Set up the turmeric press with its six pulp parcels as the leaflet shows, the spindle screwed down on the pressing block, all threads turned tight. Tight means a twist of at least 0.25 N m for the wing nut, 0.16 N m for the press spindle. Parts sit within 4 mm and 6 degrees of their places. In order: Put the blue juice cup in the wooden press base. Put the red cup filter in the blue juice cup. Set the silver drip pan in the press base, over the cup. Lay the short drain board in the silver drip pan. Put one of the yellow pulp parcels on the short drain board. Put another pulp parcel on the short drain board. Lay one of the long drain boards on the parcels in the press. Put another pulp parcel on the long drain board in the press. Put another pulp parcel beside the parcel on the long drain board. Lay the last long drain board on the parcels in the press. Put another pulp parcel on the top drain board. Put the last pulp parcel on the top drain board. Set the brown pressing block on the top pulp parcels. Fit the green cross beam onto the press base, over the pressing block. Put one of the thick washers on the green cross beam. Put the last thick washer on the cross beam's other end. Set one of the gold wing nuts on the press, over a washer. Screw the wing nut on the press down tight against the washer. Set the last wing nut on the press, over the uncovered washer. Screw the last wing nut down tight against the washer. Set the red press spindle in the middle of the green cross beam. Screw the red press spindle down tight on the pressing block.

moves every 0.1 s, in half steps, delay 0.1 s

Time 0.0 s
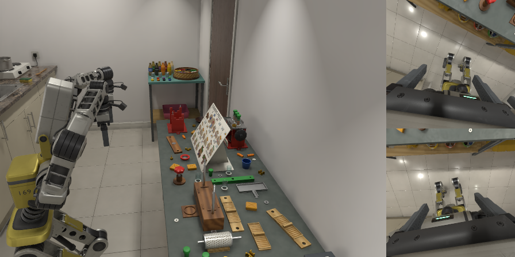C525 R413632509500600500534500406110e408602441 L402633567500600500534500406110e346605604

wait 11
R500494500 L500494500
R500482500e500482500 L500482500e500482500
R500466500e500464500 L500466500e500464500
R500454500e500456500 L500454500e501456498
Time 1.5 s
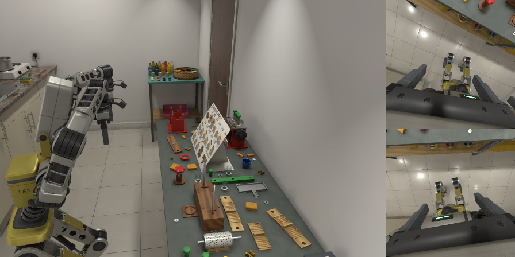C525 R413628509500600500534500406110e408598441 L402629567500600500534500406110e346601604

R500450500e499458502 L500450500e501458496
R500456500e499460502 L500456500e501460498
R500460500e500460500 L500460500e500460500
R500460500e500460500 L500460500e500460500
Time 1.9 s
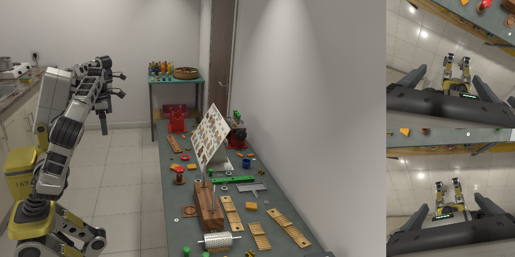C525 R413618509500600500534500406110e408588441 L402619567500600500534500406110e346592603

R500468500e501462498 L500468500e499462504
R500484500e502472494 L500484500e498472506
hold
hold
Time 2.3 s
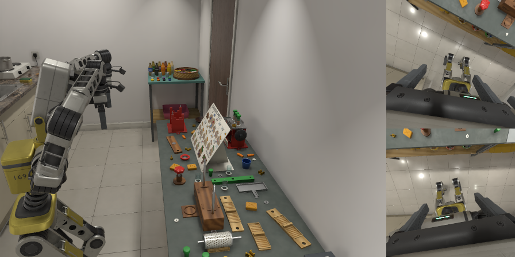C525 R413613509500600500534500406110e408582441 L402614567500600500534500406110e346586604

hold
hold
R515506495501500498500 L498504518501494498466
R534516489501500496500 L494508540501486496500
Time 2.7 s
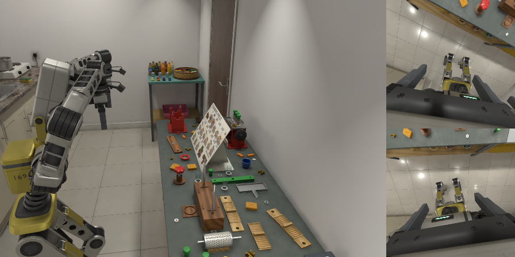C525 R413614509500600500534500406110e408583441 L402615567500600500534500406109e346586604

R555528483503500492500 L492514565502478494500
R571536479503500491500 L490520581505470493500e471538547
R578540473504500489500e521526465 L489522591505468491500
R577544464504500489500e517528457 L489522596505466491500
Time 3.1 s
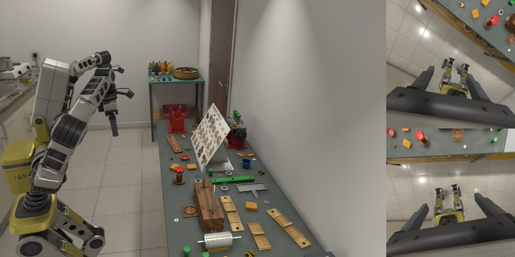C525 R429622504507600503533501406110e414588434 L400619586506600503554500416076e338594615

R562546450505500487500e512534443 L487520595507466492500e473546541
R550548437505500487500e505542432 L488520593506468494500e479552541
R530548428503500486500e496548422 L487522595506466494500
R509546420503500486500e485554416 L486522597508466494500
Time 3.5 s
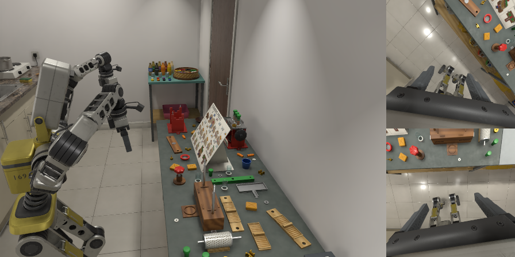C525 R440632490517598506534500406110e415598419 L397624607509599509574499433076e332605623

R493540419505500487500e485568416 L485520596510466495500
R486536421504500489500e488580421 L485520595510466495500
R485534429503500492500 L487522595508466494500
R487528442500500494500 L486522597510468495500e481528512
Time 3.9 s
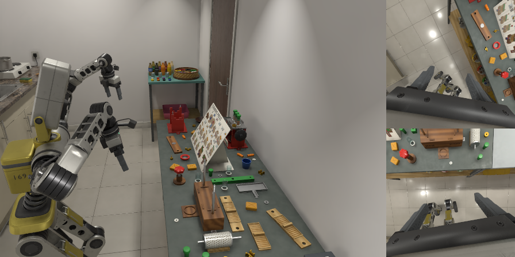C525 R438640475525596510534501406110e412610405 L394628626510598517587500452076e328611626

R489518460499500496500e490548469 L486522599510468497500e484522509
R494510475e497534484 L485520596510466497500e492524510
R498504489500502500500 L485520596511466498500e500526511
L485520596511466498500e506530513
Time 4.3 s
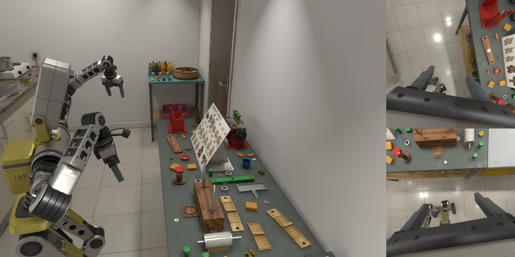C525 R436644467528596510534500406110e410622397 L390634650506596527598500479076e325618630

L485520596511466498500e510528512
R500500500 L485522596511466500500
L485520596511468500500
L485520596511468500500
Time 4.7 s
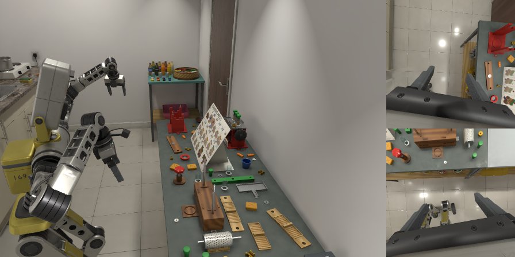C525 R436644467528596510533500406110e410622397 L387638669499594534600500502076e327622631

L485520596512466502500
L485520596512466502500
L485518595512468502500
L486518593511468504500
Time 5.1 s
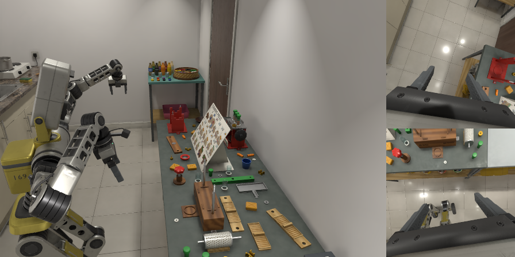C525 R436644467528596510533500406110e410622397 L382643693487591540595500531076e335621632

L487516584509470503500
L491512571508476503500
L495508549506484502500
L500504530506492500500
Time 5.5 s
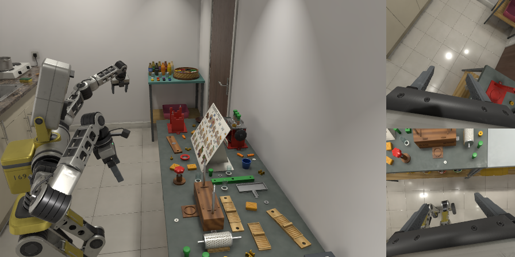C525 R436644467528596510533500406110e410622397 L379647707477589540588501547076e349620630

L502500513504496499500
L502500505
hold
hold
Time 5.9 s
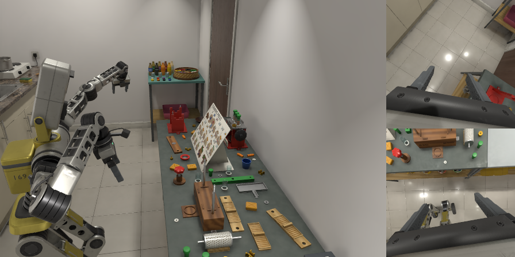C525 R436644467528596510533500406110e410622397 L379647710476588542587500550076e356621628

hold
hold
B500500496
B500500486
B500500471
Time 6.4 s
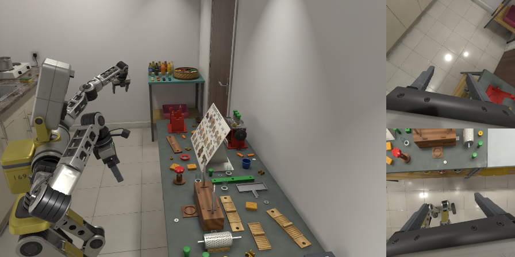C525 R436644466528596510532500405110e408622396 L381647710476588542587500549076e359621628

L503498497 B500500457
R501500498 L505498497 B500500446
B500500437
R498500498 L502500500 B500500431
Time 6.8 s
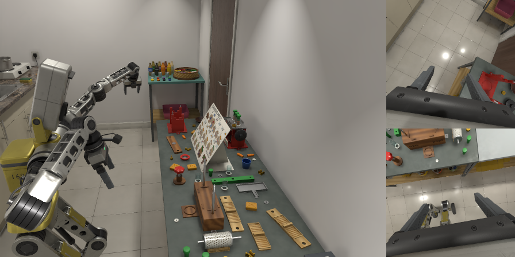C525 R430644455529596506521500402110e395622389 L405647704482588544592500539076e372621626

B500500430
L500500498500502500500 B500500433
L500500500 B500500438
B500500446
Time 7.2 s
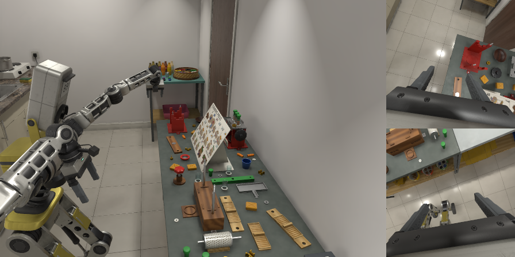C525 R418644438529596500500500400110e370622381 L446647685492588547598500517076e397621617

B500500457
R502500502 L498500502 B500500471
B500500487
L497502504500498500500 B505500498
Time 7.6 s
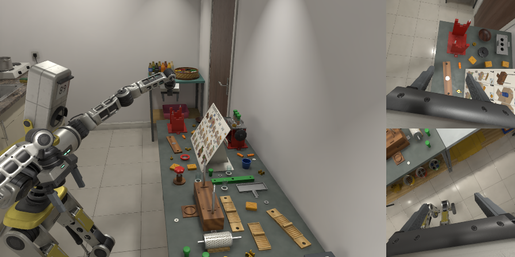C525 R408644428529596496486500401110e352622378 L471647669498588548600500503076e412621608

B515500501
R504502499 L502502500 B528500501
B541500500
B551500500
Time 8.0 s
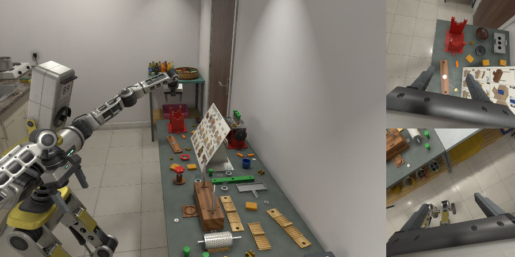C525 R416644427529596496486500401110e363622377 L478647669498588548600500504076e423621607

B557500500
B560500500
B561500500
B558500501
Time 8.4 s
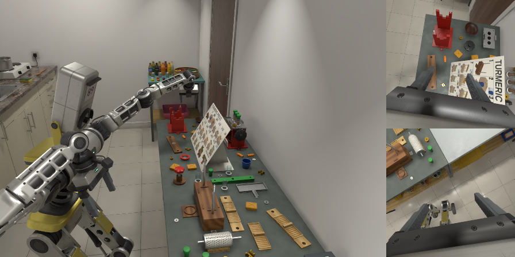C525 R442644423529596496486500401110e390622373 L504647665498588548600500504076e449621603

B551500501
B542500500
B531500500
L498498500 B518500500
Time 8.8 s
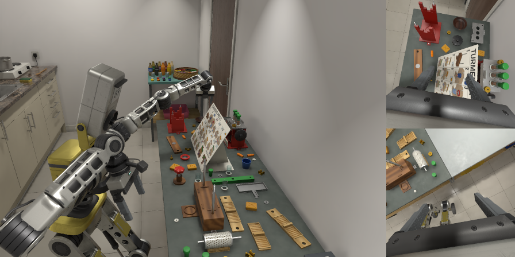C525 R464644420529596496486500401110e409622370 L525647662498588548600500504076e469621601

B506500498
B500500489
B498500474
L504500497 B499500458
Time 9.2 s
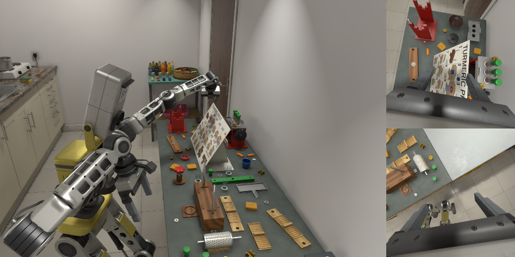C525 R464644419529596495484500401110e406622370 L531647659499588548600500502076e474621598

R500500498 B500500445
L502498498 B501500437
L501500498 B501500433
L501500497500502500500 B501500434
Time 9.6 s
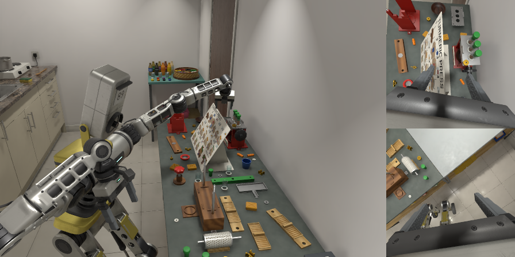C525 R449644409528596490467500406110e382622371 L558647634507588548599500485076e492621581

B500500440
R498500501 L499500503 B500500449
B500500461
L499500503 B500500476
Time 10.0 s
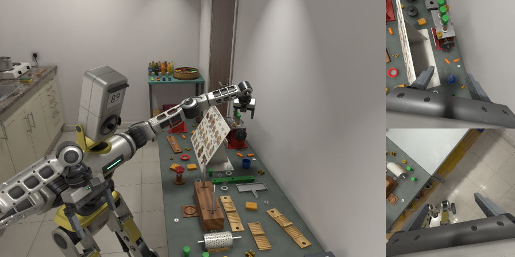C525 R435644402526596486452500412110e365622375 L578647606515588546595500468076e502621569

R503500501
L499500505
hold
L500500500500498500500
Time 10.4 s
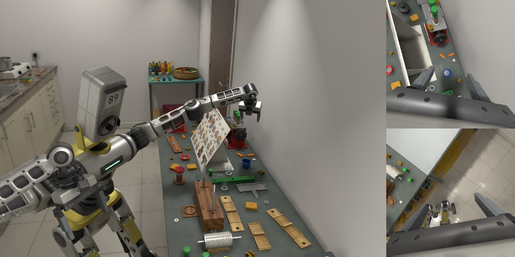C525 R431644401525596485449500414110e360622377 L582647599517588545593500464076e505621565

hold
hold
hold
E500504
E500524
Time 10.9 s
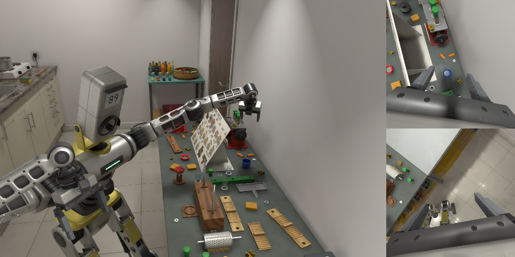C525 R431644401525596485449500414110e360622377 L582647600517588545594500465076e505621565

E500553
E500577
E500583
E500566
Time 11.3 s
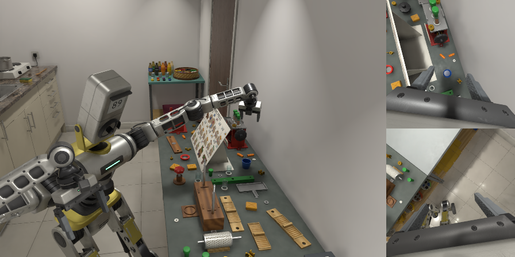C525 R431644401525596485449500414110e360622377 L582647599517588545594500465076e505621565

hold
hold
hold
hold
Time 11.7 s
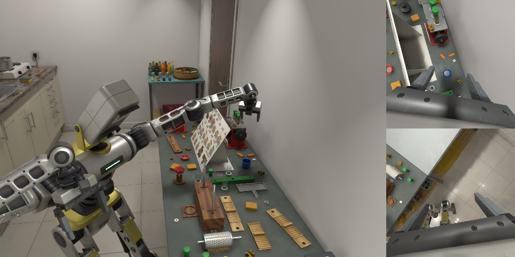C525 R431644401525596485449500414110e360622377 L582647600517588545594500465076e505621565

hold
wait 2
L500518500
L501540497
L502562499
